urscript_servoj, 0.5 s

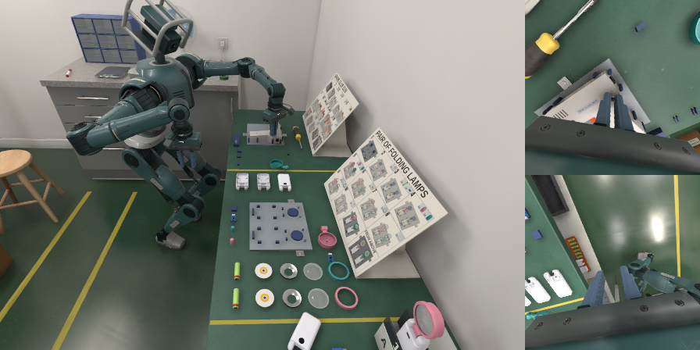R joints 122 90 -104 119 -81 105 109, 330 -409 120, 0 1 -100, -98 -19 -1, 29. L joints 98 8 -100 61 101 -86 -159, 555 25 58, 0 0 -100, -52 -85 0, 8. Torso joints 264. Base. Camera 761 -1130 695, -17 78 -61, 97 24 4
servoj([2.1236, 1.5700, -1.8165, 2.0724, -1.4084, 1.8296, 1.9022]) # right
rq_move(188) # right
servoj([1.7178, 0.1343, -1.7434, 1.0693, 1.7705, -1.5085, -2.7733]) # left
rq_move(236) # left
set_torso([0.264])
set_base([0.000, 0.000, 0.0000])

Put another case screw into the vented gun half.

servoj([1.7155, 0.1357, -1.7415, 1.0723, 1.7669, -1.5075, -2.7877]) # left
rq_move(202) # left
set_base([0.000, 0.000, 0.0001])
